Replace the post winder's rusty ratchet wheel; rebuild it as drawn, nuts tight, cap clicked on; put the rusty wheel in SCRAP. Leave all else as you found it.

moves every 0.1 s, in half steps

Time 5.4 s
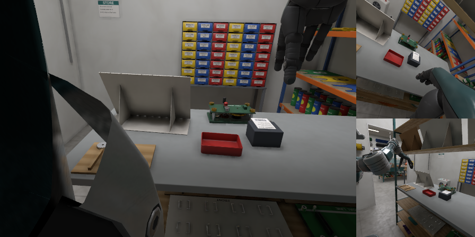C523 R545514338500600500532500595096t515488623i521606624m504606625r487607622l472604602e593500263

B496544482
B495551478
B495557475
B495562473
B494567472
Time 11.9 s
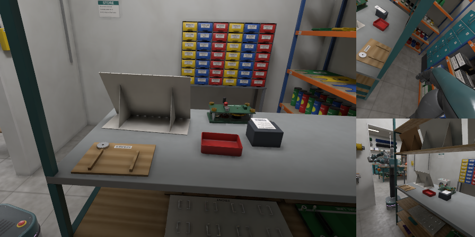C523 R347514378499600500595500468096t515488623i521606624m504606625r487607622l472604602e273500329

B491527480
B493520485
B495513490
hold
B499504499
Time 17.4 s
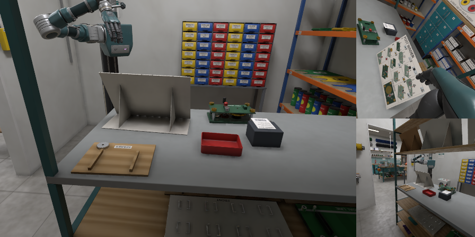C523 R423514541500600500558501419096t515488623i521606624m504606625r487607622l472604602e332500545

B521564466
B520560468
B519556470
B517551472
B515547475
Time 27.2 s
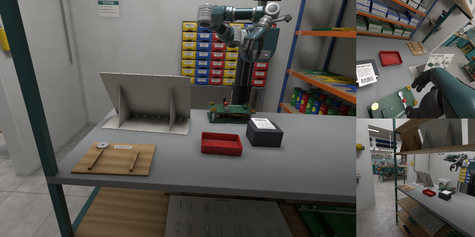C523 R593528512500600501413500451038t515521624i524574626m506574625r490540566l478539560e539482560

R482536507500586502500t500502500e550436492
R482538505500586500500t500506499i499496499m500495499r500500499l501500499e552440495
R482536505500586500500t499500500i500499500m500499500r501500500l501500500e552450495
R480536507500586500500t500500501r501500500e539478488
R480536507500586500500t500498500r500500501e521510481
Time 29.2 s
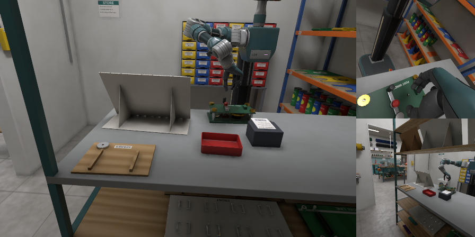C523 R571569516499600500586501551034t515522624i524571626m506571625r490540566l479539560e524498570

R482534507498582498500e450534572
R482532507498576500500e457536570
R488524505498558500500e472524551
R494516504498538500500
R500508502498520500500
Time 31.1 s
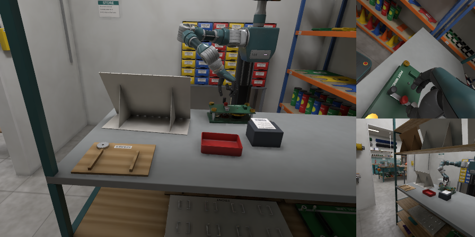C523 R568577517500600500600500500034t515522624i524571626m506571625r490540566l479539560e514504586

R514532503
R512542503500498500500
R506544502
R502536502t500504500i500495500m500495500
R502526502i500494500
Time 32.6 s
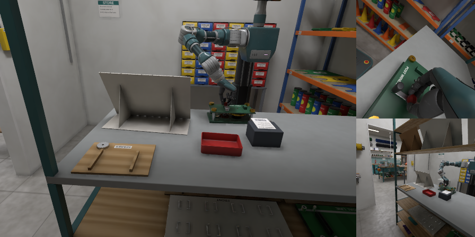C523 R570588517500600500600500501013t515528625i524556626m506557626r490540566l479539559e516507582

Rt502525492i497490496m500493495l501500497
Rr500500497
R504498502i497489496m499491496r500500497l501501497
Ri497488495
Rt502524492m499490495r500500497l500500498
R504496502t502525491i497487495r500501497l500500498
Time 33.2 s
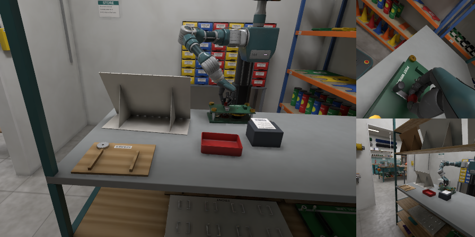C523 R569589517500600500600500501011t515530625i524556626m506557625r490540561l479540555e516507582

R502492500i498488495l500500498
R502488500r500501497l500501498
R504486502
R504486502
Rr500501499l500501499
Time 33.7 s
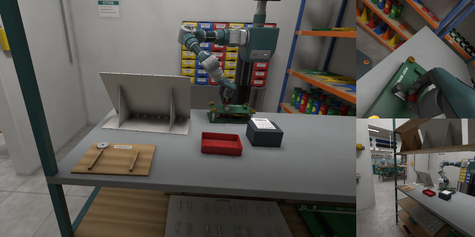C523 R570586517500600500600500501010t515531624i525555625m506558625r490541557l478540552e516507583

hold
hold
Rt502523492m500489495r500501499l500501499
hold
hold
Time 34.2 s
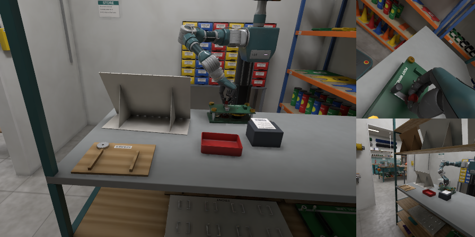C523 R570586517500600500600500501010t515531624i525555625m506558625r490542556l478542551e516507582

R500500502
hold
hold
hold
R502494502
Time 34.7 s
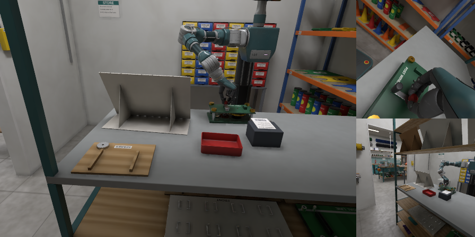C523 R569587517500600500600500501010t515531624i525555625m506558625r490542556l478542551e516507583

R502486502t502520493i497491496m499490495r499501500
R504474502t502519494i497491497m499491496
R504468504t502518494i497492497
R502472504t502517495
R500480504i498491497
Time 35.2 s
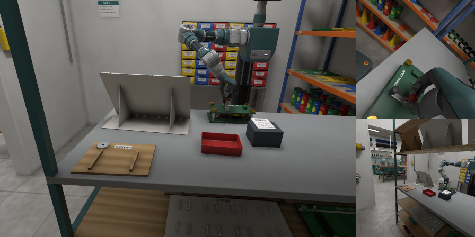C523 R569581517500600500600500501011t515531624i524556626m505558625r489543556l478542551e515506584

R492488504t502516495m500492496
R480496507
R457498514t501516495i498492497
R435498521
R413498526
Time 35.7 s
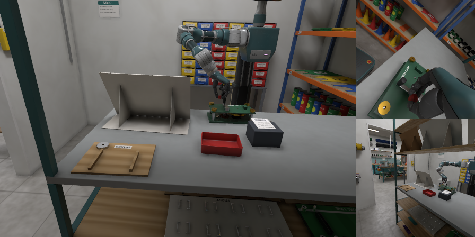C523 R558580520500600500600500501011t515531624i524556626m505558625r489543556l478542551e513507590

R400500529
R396500531
R396498529
R396498529
R396498529
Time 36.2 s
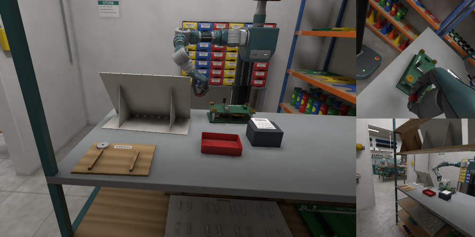C523 R531580527501600500600499501011t515531624i524556626m505558625r489543556l478542551e509510601

R396500531
R398498529
R409498528
R425498524
R447498517
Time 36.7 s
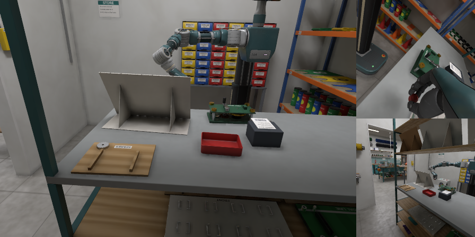C523 R506580533501600500600499501011t515531624i524556626m505558625r489543556l478542551e509511603

R467498510
R488506505
R498516502t500515496
R502534502500500502500
R502548502
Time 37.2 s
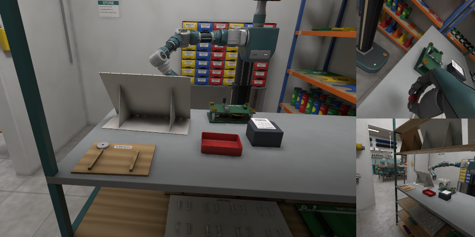C523 R503585534500600500600500501011t514531625i524555626m505558625r489543556l478542551e509511601

R502564504500500502500
R502570502
R502568502
R502556502
R502540504
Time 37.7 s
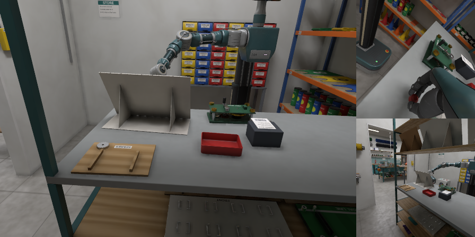C523 R503602534500600500600500501011t514531625i524555626m505558625r489543556l478542551e511515594

R504524504
hold
hold
R502498502
R502498502
R504500502
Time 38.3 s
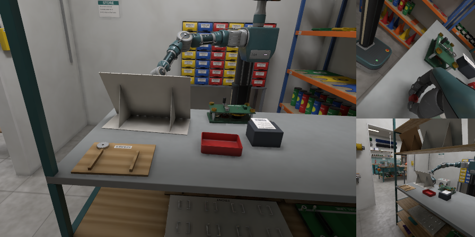C523 R503604534500600500600500501011t514531625i524555626m505558625r489543556l478542551e512516593

R504508502
R502516502
R502518502
R502516504t501512497i499495498m500495498
R504508502t500504499i500498499m500498499
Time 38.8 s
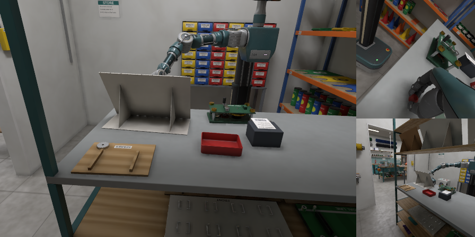C523 R503608534500600500600500501011t514531625i524555626m505558625r489543556l478542551e513518591

R504502502t500499500i500501500m500501500
Rt500499500i500501500m500501500
Rt500498500i499502500m500502500
Rt500498500i500502500m500502500
Rt500495500i500507500m500506500r500499501l500499501
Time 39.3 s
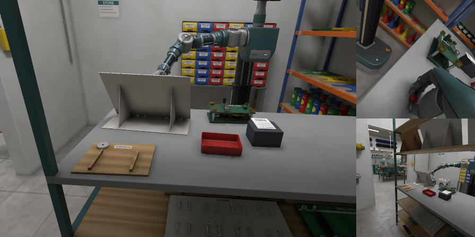C523 R503609534500600500600500501016t514528625i524557626m505561625r489543556l478542551e513518590

Rt501492500i500514500m500510500r500500503
Rt501495500m501509500r500499505l500499504
Rr500499503l502497505
Rr500498506l501498506
hold
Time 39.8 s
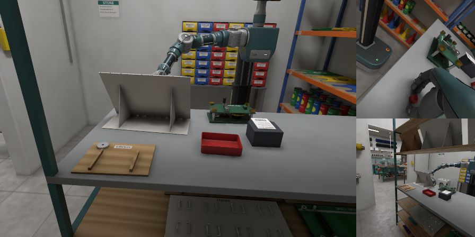C523 R503609534500600500600500501035t515522625i524571626m506571625r490541561l479539556e513518590

Rr500499504l500501503
Rl501500502
Rr500500501
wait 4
R504496502
hold
R504496502
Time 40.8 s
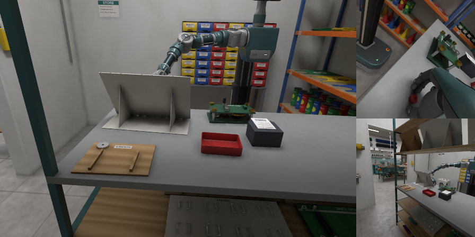C523 R503609534500600500600500501035t515522625i524571626m506571625r490540566l479539560e513518590

hold
hold
R504486504
R504472504
R504448504
R504428502
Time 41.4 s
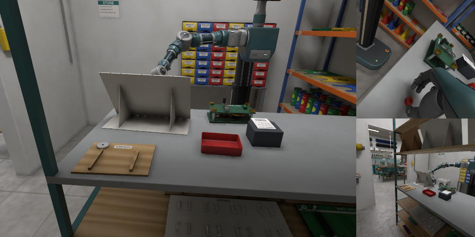C523 R504601534500600500600500501035t515522625i524571626m506571625r490540566l479539560e511516594

R504412502
R508408500t500499500i500502500m500502500
R520410497
R538418494
R567438487
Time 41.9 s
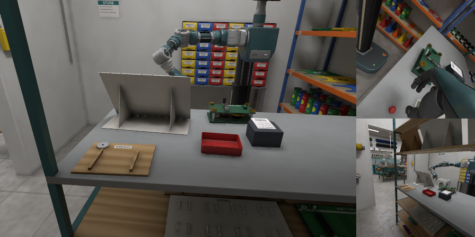C523 R509579533499600499600501501037t515521625i524573626m506573625r490540566l479539560e509511603

R593460479
R607480473
R611494473
R611500475500500498500e505492476
R611500475
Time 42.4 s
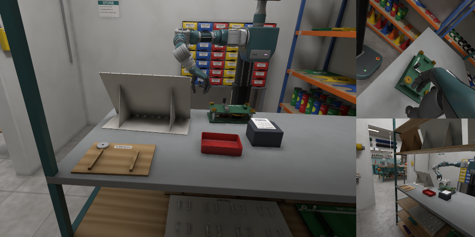C523 R536576526499600500600501501037t515521625i524573626m506573625r490540566l479539560e509510602

R611498473
R611500475
R611498473
R607502475
R587518480
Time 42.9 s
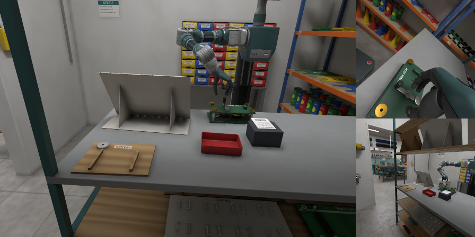C523 R564576519499600500600501501037t515521625i524573626m506573625r490540566l479539560e512509590

R561534489
R530536497
R510528500
R502516502
hold
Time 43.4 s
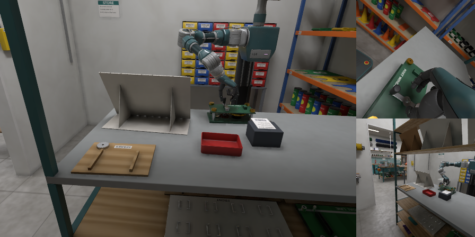C523 R570584517500600500600500501037t515521625i524573626m506573625r490540566l479539560e515511585

hold
hold
R500506502
R500516500
R500528500
R502534500t500505500i500496500m500497500
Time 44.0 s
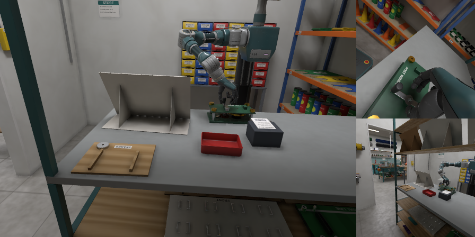C523 R570588517500600500600500501037t515521625i524573626m506573625r490540566l479539560e515512584

R502530502t500507500i500494500m500495500
R502520502t500507500i500494500m500495500
Rt500507500i500494500m500495500
R502502502t500501499i500494500m500495500
Ri500494500m500495500
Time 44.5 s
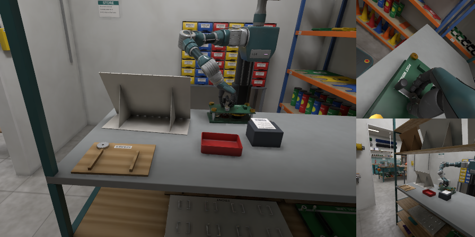C523 R569592517500600500600500501022t515527625i524564626m506565625r490540566l479539560e515513583

Ri500494500m500495500
Ri500494500m500495500
Ri500494500m500495500
Ri500499499m500495500
Rt500501500m500494500
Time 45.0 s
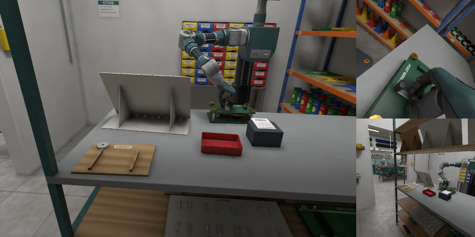C523 R570592517500600500600500501018t515525624i524559626m506559626r490540566l479539560e516513583

Rt501506499i499495499m500498499
Rt501512497i498492498m500497497r500500497l500500498
Rm500497497l501500497
Rt501512498i499492498m500495498
Ri499492498r500500497l501501497
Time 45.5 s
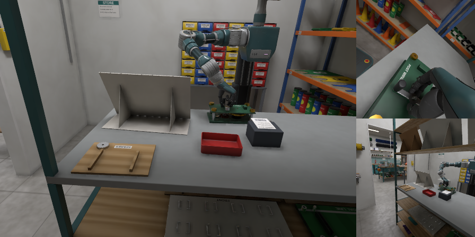C523 R570592517500600500600500501016t515527624i524558626m507559625r490540563l479539557e516514583

hold
Rt501512497r500500497l500500498
R500500502r500501497l500500498
hold
Rt502512497i498492497m499494497r500501497l500501498
Rt502514497i498491497m499493497l500501498
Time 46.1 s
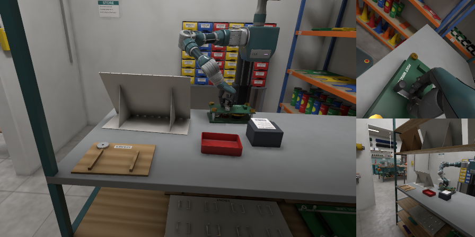C523 R570592517500600500600500501016t515527624i525557626m506559626r490541558l478540553e516514583

Rt502515496i497490497r500501498
R500496502t502516496l500501499
R500486502r500501499l500501499
R502472500t502515496i498489496m500492496r500501499
R502456500
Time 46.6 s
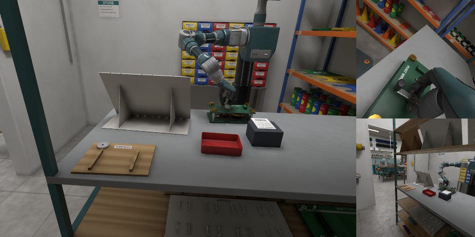C523 R570588517500600500600500501016t515528624i524558627m506559626r490543556l478541551e515513584

R502454502
R502462502
R498476504
R490488508
R471496515
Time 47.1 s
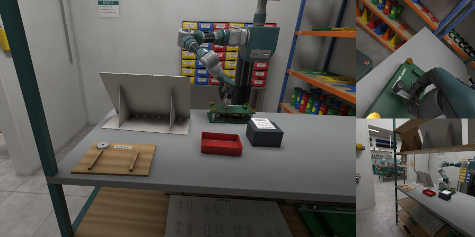C523 R567582518500600500600500501016t515527625i525557626m507558625r490543556l478542551e514511586

R447498523
R426498530
R410498536
R402498539
R400498539
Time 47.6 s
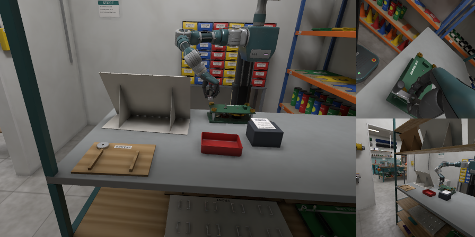C523 R545582526500600500600500501016t515527625i525557626m507558625r490543556l478542551e510511598

R408498536
R418498532
R437498527i498491496m499494497
R459498518
R479504511
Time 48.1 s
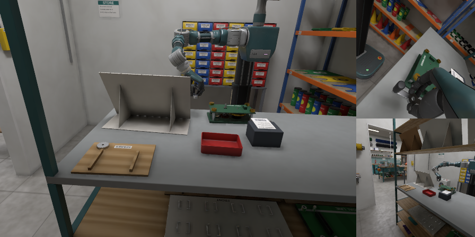C523 R528582532500600500600500501016t515527625i525557626m506558625r490543556l478542551e508511606

R494514506
R500534502
R502556500
R502572502500500502500
R502576504
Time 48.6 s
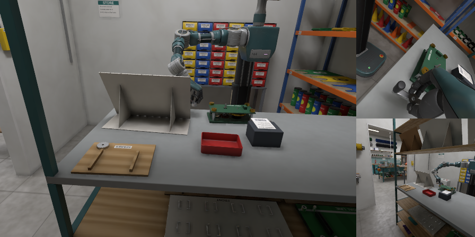C523 R527595532500600500600500501016t514527625i525557626m506558625r490543556l478542551e509513602

R502562502e506508468
R502544502
R502520500
R502508506
R502500504
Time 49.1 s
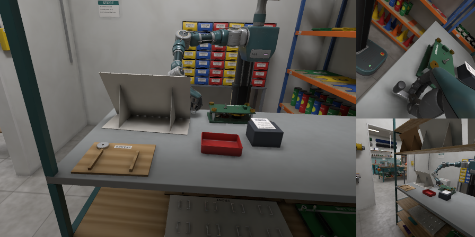C523 R527604532500600500600500501016t514527625i525557626m506558625r490543556l478542551e510514598

hold
hold
R502504500
R502510502
R502516502
R502520502
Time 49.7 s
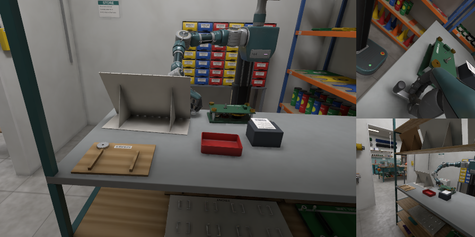C523 R527606532500600500600500501016t514527625i525557626m506558625r490543556l478542551e510515597

R502518502
R502512502t502512497i498493498m500495498
R502504502t501504499i499498499m500498499
Rt500499500i500501500m500501500
Rt500499500
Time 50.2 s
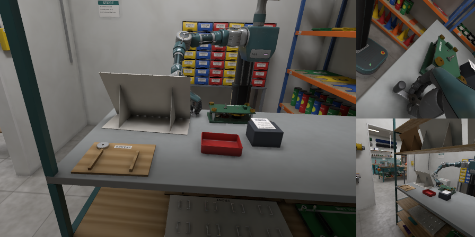C523 R527609532500600500600500501018t514525625i525557626m506559625r490543556l478542551e511516595

Rt500499500i500502500m500502500
Rt500498500i500503500m500503500
Rt500496500i500508500m500508500r500499501l500499501
Rt501491499i500518499m500513500r500497503
Rt501494500i499519499r500498506l501498505
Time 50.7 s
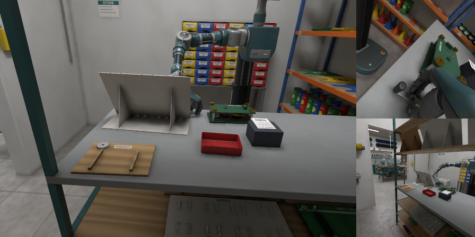C523 R527609532500600500600500501031t514520625i524566625m506567625r490541557l478541552e511516595

Rt501498500i499515499m500506500r500499504l501499504
Rt500503500i499502500r500500503l501498504
Ri500496501r500500502l500500504
Rr500500502
Ri500497500r500500502
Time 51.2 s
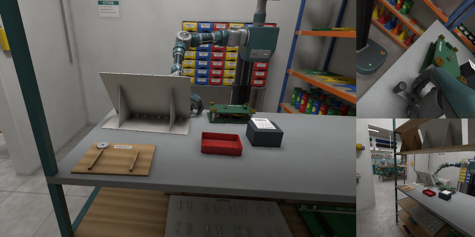C523 R527609532500600500600500501039t515520624i524575625m506573625r490540563l478539558e511516595

Ri500498500r500500502l501500501
R502498502r500500502
R502488502r500500502
R502474502
R504448502
